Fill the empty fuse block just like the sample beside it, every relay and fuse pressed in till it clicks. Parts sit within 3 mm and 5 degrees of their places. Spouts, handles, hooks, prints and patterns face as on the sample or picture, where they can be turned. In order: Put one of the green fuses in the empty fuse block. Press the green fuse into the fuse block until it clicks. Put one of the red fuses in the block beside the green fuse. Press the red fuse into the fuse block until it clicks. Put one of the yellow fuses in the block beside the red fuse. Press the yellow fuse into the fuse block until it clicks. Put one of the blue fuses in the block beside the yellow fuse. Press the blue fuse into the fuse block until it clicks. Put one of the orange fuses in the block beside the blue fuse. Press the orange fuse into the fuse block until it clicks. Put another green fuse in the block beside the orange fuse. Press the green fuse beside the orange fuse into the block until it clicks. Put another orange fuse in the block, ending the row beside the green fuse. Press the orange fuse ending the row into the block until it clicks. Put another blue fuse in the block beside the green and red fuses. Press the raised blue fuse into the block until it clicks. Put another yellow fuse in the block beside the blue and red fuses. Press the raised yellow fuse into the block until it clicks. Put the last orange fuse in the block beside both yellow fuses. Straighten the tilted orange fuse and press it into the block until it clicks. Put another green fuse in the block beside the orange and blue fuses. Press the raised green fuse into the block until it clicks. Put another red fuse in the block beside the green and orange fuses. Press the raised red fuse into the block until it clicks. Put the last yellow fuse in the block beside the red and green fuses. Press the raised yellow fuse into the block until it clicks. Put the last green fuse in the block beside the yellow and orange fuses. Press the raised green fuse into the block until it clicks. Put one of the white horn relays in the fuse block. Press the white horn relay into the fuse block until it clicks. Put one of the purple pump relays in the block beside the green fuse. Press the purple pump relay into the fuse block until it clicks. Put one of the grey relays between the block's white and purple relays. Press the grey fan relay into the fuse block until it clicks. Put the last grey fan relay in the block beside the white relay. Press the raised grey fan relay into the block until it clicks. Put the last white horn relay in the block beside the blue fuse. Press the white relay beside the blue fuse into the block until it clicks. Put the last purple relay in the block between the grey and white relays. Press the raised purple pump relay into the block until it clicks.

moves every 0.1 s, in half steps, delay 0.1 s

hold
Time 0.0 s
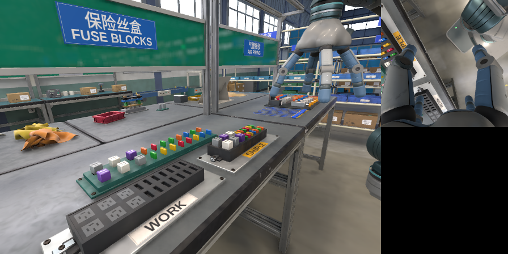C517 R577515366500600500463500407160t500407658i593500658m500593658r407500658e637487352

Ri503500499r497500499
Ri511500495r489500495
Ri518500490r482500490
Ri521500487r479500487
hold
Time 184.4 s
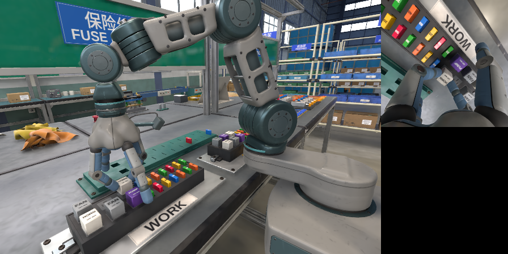C517 R456560344500600500432500427024t500478657i599500656m500521657r402500655e522473361

R500510500
hold
hold
R500500500t500505498m500492497
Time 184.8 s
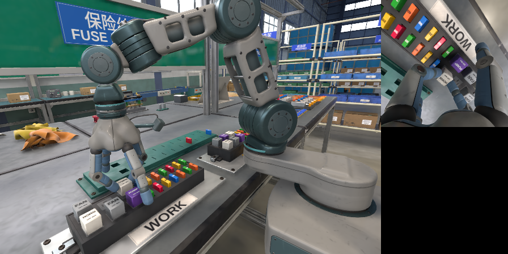C517 R456561344500600500432500427024t500478657i599500656m500521657r402500655e522473361

R500494500t500499500m500501500
R500492500t500498500m500502500
R500492500t500496500m500504500
hold
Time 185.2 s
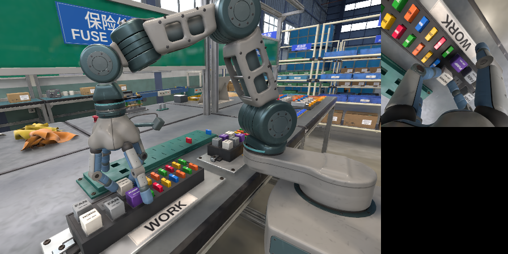C517 R456560344500600500432500427028t500476657i599500656m500524658r402500655e522473361

R500496500i503500498r497500498
R500488500t500499500i513500492r487500493
R500480500t500499500i515500491m500501500r485500491
R500478500500502500500i514500490r482500488
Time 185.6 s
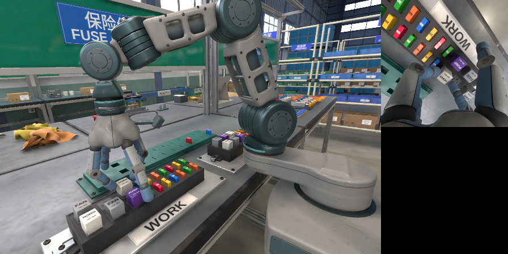C517 R456559344500600500432500427034t500474657i603500653m500526658r398500653e523473361

R500484500i512500491r485500490
R500492500i510500492r489500492
Ri507500494
hold
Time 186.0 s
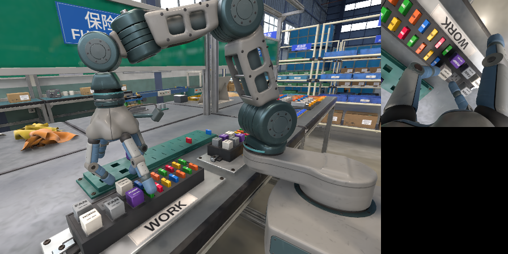C517 R456555344500600500431500427035t500473657i620500642m500527658r379500640e524472361

Ri502500498r499500499
hold
Rt500505500m500494500
hold
Rt500505500m500494500
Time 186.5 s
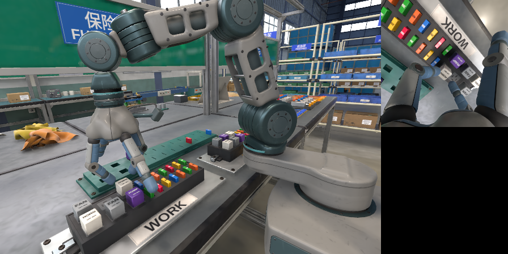C517 R456555344500600500431500427028t500477657i624500638m500523658r376500639e523472361

Rt500505500m500494500
Rt500505500m500494500
Rt500505500m500494500
Rt500505500m500494500
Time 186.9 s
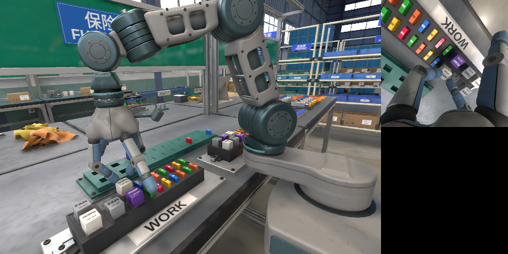C517 R456555344500600500431500427016t500482657i624500638m500517658r376500639e523472361

Rt500505500m500494500
Rt500505500m500494500
Rt500505500m500494500
Rt500505500m500494500
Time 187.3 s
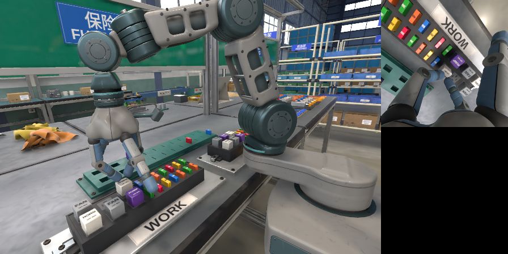C517 R456555344500600500431500427002t500489658i624500638m500510658r376500639e523472361

Rt500505500
R500504500t500503498m500494497
R502512501t500505498i497500503m500493496r503500503
R501520503t500504498
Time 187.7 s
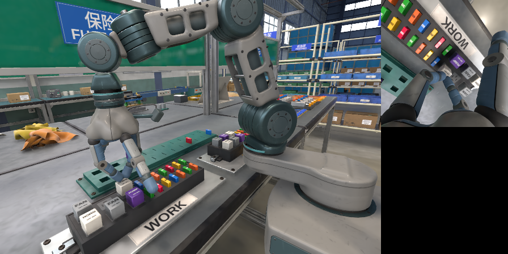C517 R456556344500600500431500427000t500491658i624500638m500507658r376500639e523472361

R501522503i496500504r504500504
R502524501t500507496m500489494
R500532500t500514492i497500503m500479487r503500503
R499534502t500520487i495500504m500470478r505500504
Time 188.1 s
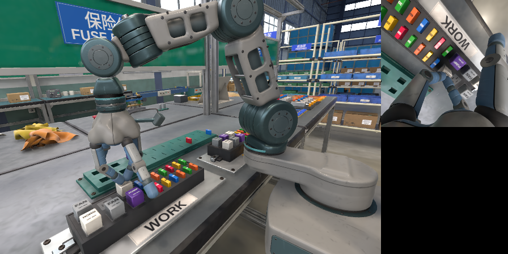C517 R456558344499600500431499427000t500492657i619500642m500506657r381500642e523472361

R501526503i494500505r506500505
R501520503i494500505r506500505
R501506503i494500504m500471479r506500504
R501492503
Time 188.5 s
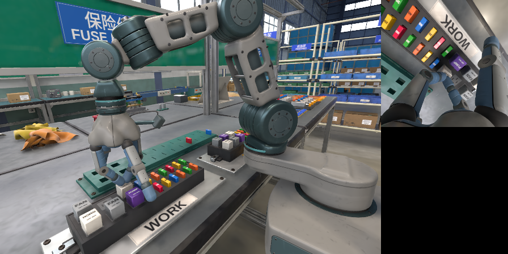C517 R456559344499600499431499427000t500493657i613500647m500505657r387500648e523473361

R501478503i497500502r503500502
R502472501i494500503r505500503
R500484500i494500504r506500503
Ri495500503
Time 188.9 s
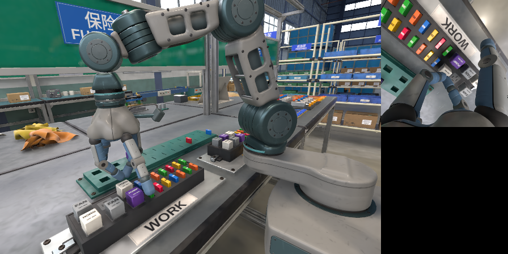C517 R456555344500600500431500427000t500493657i606500652m500506657r394500652e524472361

Ri495500503r505500503
Ri498500501r506500503
R500498500t500518488m500472479
R500486500t500508493i506500496m500484487r497500498
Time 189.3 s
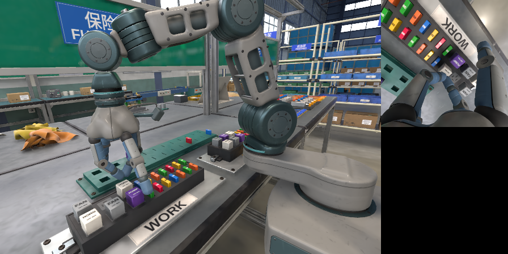C517 R456555344500600500431500427000t500493657i602500654m500506657r400500655e524472361

R499472504t500489499i513500492m500508497r485500491
R494472523t500481500i514500490m500525501r481500488
R489480547t500478502i513500490m500527502r481500486
R482490574t500484502m500519502
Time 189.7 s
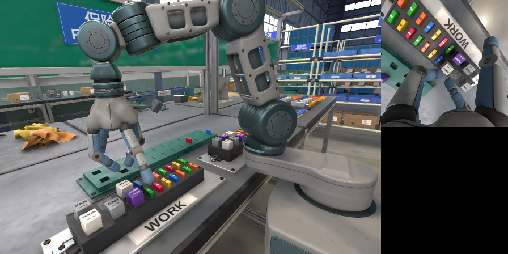C517 R455550347500600500431500427021t500479656i615500646m500519656r385500646e524472362

R476494591500498500500t500493501i506500494m500508501
R475498599i505500496
R474500601500498500500m500500501
R474500601502498501500t500501500m500499500
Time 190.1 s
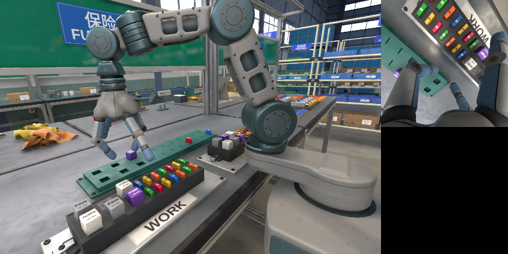C517 R450549369500600499432500426044t500468657i624500638m500532658r376500638e521474370

R473500603502498501500
R472500601
R473504599500498500500t500501500m500499500
R475514593
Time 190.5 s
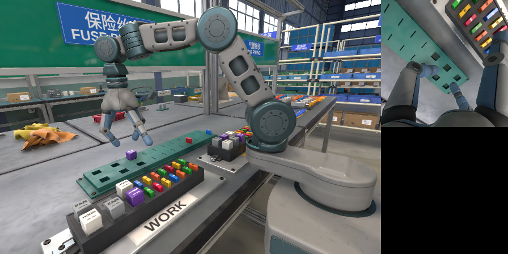C517 R445549388500600500433500425043t500469657i624500638m500531658r376500638e516477376

R478526585502498501500
R483544564
R489558543
R494556521
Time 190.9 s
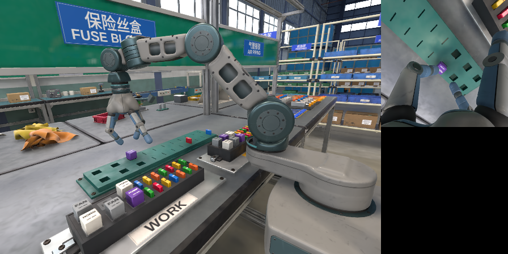C517 R441556404501600500434500424041t500470657i624500638m500530658r376500638e510484384

R498544510
R500524500
hold
hold
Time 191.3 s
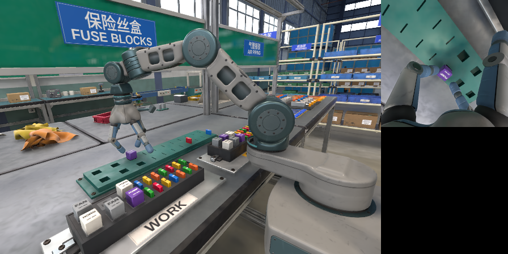C517 R440564406500600500434500425041t500470657i624500638m500530658r376500638e508486385

hold
R500512500500498500500t500504500m500494500
R500522500
R500522500t500504500m500494500
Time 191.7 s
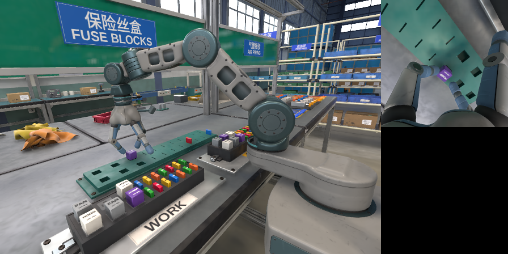C517 R440566406500600500435500424034t500473657i624500638m500526658r376500638e508486386

R500512500t500504500m500494500
Rt500504500m500494500
Rt500505500m500494500
Rt500502499m500496498
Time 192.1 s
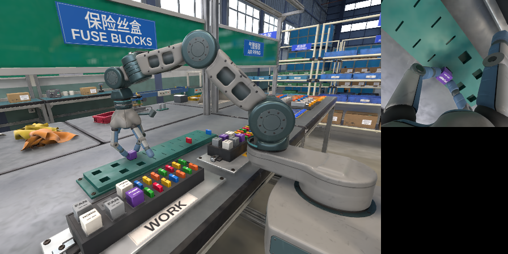C517 R440568406500600500435500424026t500476658i624500638m500522659r376500638e507487386

R500496500t500505497i497500502m500490495r504500504
R500478500t500509495i494500506m500485491r507500506
R501456498i493500506m500485492
R503436486t500510496i493500505m500485493r507500505
R504426472i493500505r507500505
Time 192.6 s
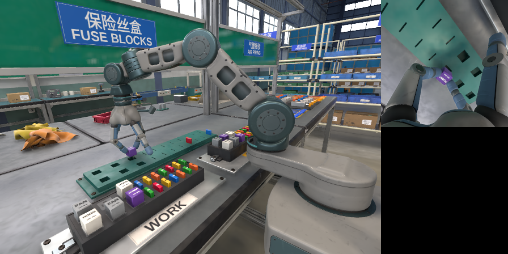C517 R440562405500600500435500424024t500477657i618500643m500520657r382500644e509485384

R505434444500502500500i493500505r507500505
R510454421i493500505r507500505
R511476400500502500500i493500505r507500505
R513490394i493500504r507500504e520480463
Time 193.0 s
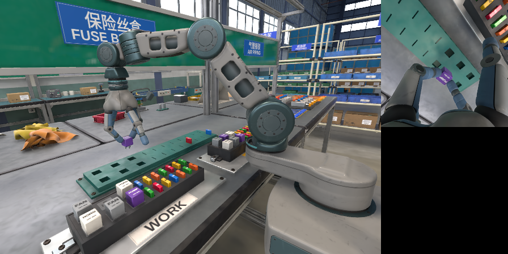C517 R441550395500600500434500425024t500477657i611500649m500521657r390500649e512481379

R512498390498502499500i493500504m500484492r507500504
R513500392498504499500
R512500390i495500503r505500503
R513500388
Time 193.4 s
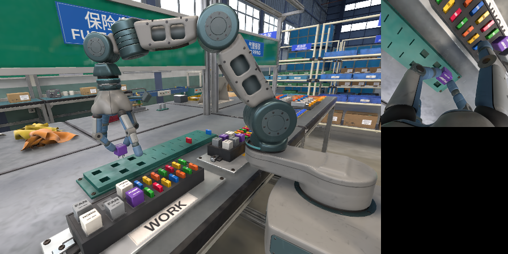C517 R444549369500600500432500426024t500477657i602500654m500521657r398500654e516476368

R512500390500502500500
R511502393
R511512400
R510524412
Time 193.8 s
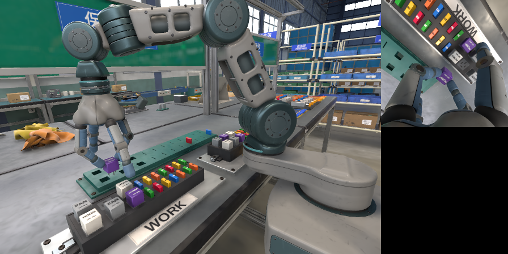C517 R446549348500600501432500427024t500477657i600500655m500521657r401500656e517475361

R508532443498500499500
R504534472
R502522494
R500506500
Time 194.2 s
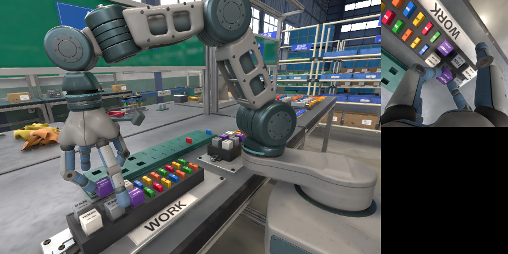C517 R448556335500600500431500427024t500477657i599500655m500521657r401500656e515475355

hold
hold
hold
R500506500
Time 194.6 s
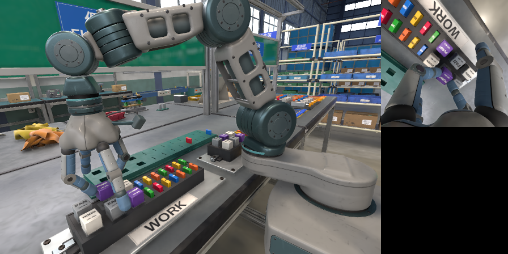C517 R448557335500600500431500427024t500477657i599500655m500521657r401500656e515475355

R500512500
R500514500
R500514500500502500500
R500512500
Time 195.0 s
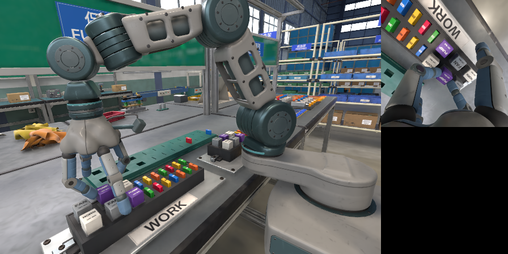C517 R448559335500600500431500428024t500477657i599500655m500521657r401500656e514476355

R500512500
hold
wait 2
R500502500t500505498m500492497
R500496500t500499500m500499500
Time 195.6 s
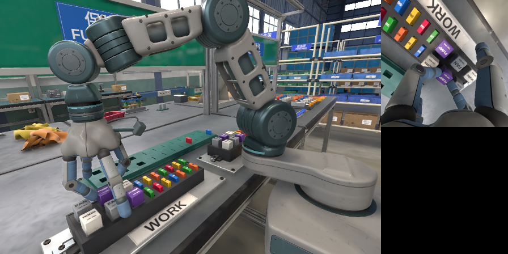C517 R447560335500600500431500428024t500477657i599500655m500520657r401500656e514476355

R500494500t500498500m500502500
R502494501t500497500m500504500
hold
R500498500
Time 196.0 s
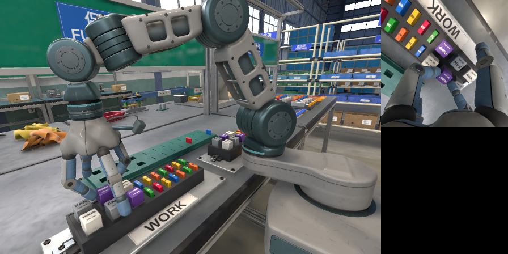C517 R448559335500600500431500428030t500474657i599500655m500524657r401500656e515476355

R500492500i512500493m500503500r488500493
R500484500i518500488r486500491
R499482502i517500488r486500491
R499484502500498500500i512500491r487500491
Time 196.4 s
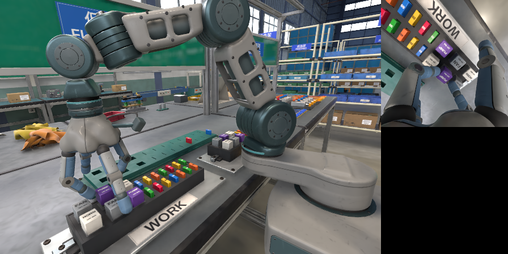C517 R448557335500600500431500428034t500473657i612500648m500527658r390500649e515475355

R502490501i509500493r488500491
Ri506500495
Rt500499501
Rr498500498
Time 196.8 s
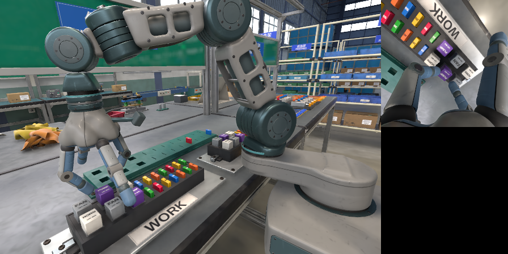C517 R448555335500600500431500427034t500473657i623500640m500527658r379500641e515475355

hold
Rt500506500m500495500r499500499
Rr499500499
Rt500506500m500495500
Rt500506500m500495500
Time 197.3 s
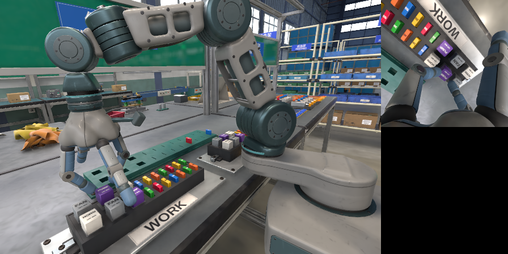C517 R448555335500600500431500427025t500478658i624500638m500523658r376500638e515475355

Rt500506500m500495500
Rt500506500m500495500
Rt500506500m500495500
Rt500506500m500495500
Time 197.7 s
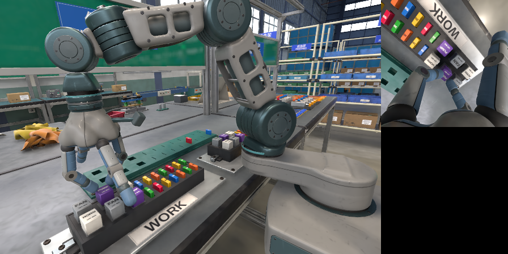C517 R448555335500600500431500427013t500485658i624500638m500518658r376500638e515475355

Rt500506500m500495500
Rt500506500m500495500
Rm500494500
Rt500503499m500494500
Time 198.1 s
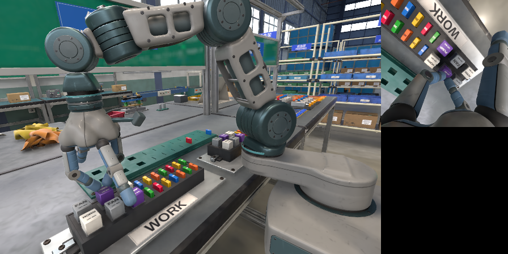C517 R448555335500600500431500427000t500493658i624500638m500512658r376500638e515475355

R500506500t500502499m500498499
R499514502t500507496i499500501m500491495r501500501
R501520503t500505498i496500503m500494497r504500504
R502522501t500507497i496500504m500490495
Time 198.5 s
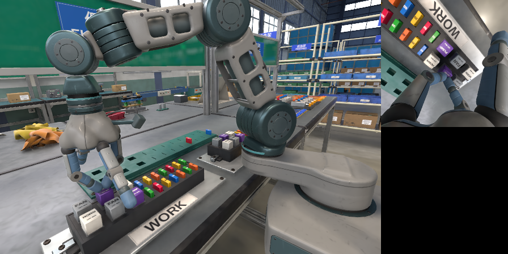C517 R448557335500600500431500427000t500494657i622500640m500509658r377500640e515475356

R502528501t500513492i494500505m500480487r505500504
R502534501t500519487i493500505m500470479r506500505
R501536503i493500505r507500505
Ri493500505r507500505
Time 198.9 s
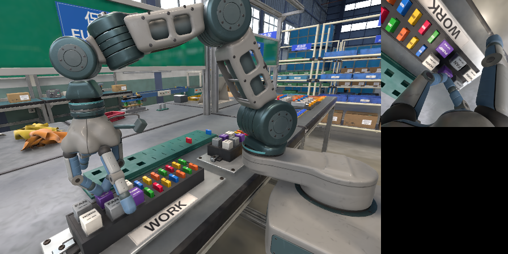C517 R448559335499600500431499427000t500496656i615500645m500508657r383500644e515475356

R500518500i493500505m500472480r507500505
R500506500i493500505r507500505
R500492500i493500504r507500505
R500478500i494500504r505500503
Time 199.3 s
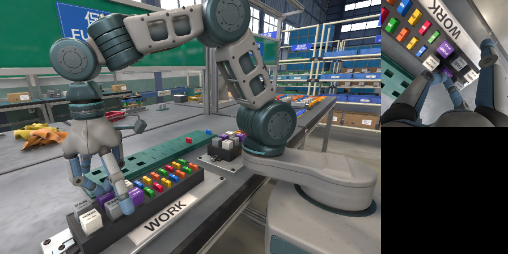C517 R448559335500600500431500427000t500496656i606500652m500508657r393500651e515476356

R500472500i495500503r501500500
Ri496500502r499500499
Ri499500500r502500501
Ri499500500r504500502
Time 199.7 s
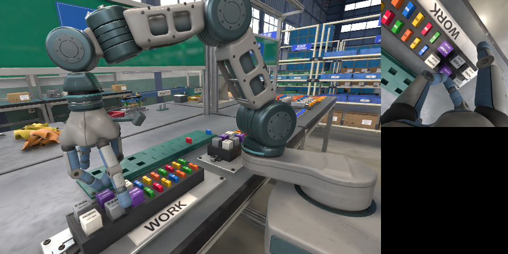C517 R448555335500600500431500427000t500496656i601500654m500508657r395500652e516475356

Ri498500501
R502494501t500516489i497500501m500473481
R508468503t500493502i504500498m500496497r495500497
R515438505t500446510i515500491m500548509r485500491
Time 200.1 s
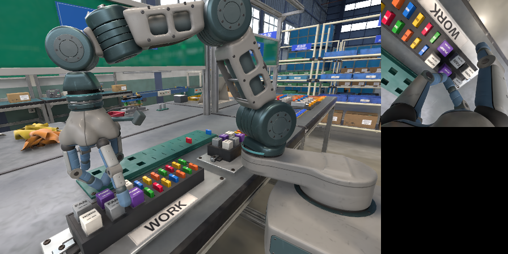C517 R448554336500600500431500427000t500495656i599500655m500508657r398500654e516475356

R538420514t500419504i519500488m500582503r482500487
R560418524t500426496i516500489m500575500r483500487
R582428532t500459491i512500490m500548491r492500493
R590442535r495500495
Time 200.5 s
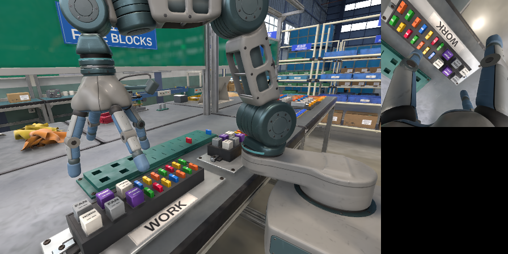C517 R460536340499600500431499427158t500409659i620500642m500586661r378500640e529469360

R576462530t500496498r498500498
R554478522
R528490512m500501500
hold
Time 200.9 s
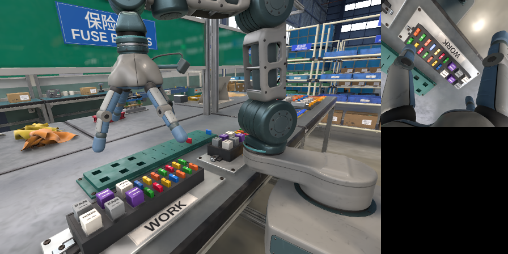C517 R471530344499600500431499427160t500405658i624500638m500594658r376500638e540467365

Rt500501500m500499500
hold
hold
hold
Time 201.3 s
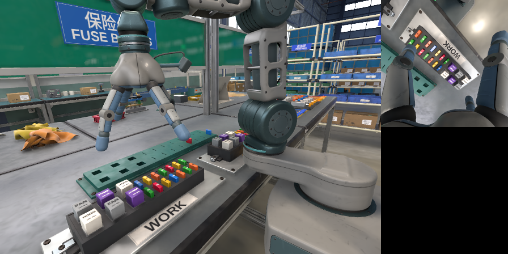C517 R472530345500600500431500427160t500406658i624500638m500593658r376500638e541467365

hold
hold
hold
hold
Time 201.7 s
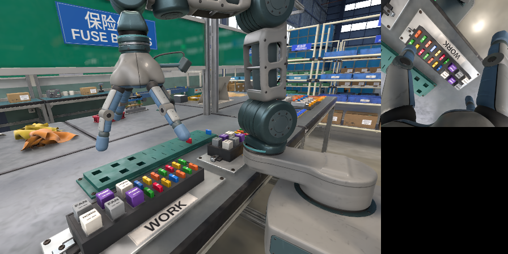C517 R472530345500600500431500427160t500406658i624500638m500593658r376500638e541467365

hold
hold
hold
hold
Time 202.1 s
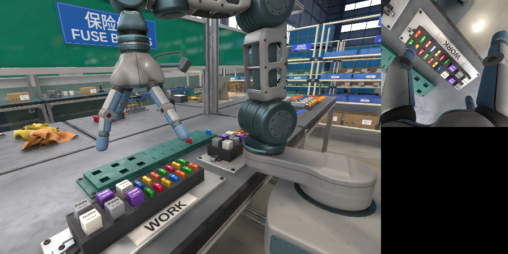C517 R472530345500600500431500427160t500406658i624500638m500593658r376500638e541467365

done
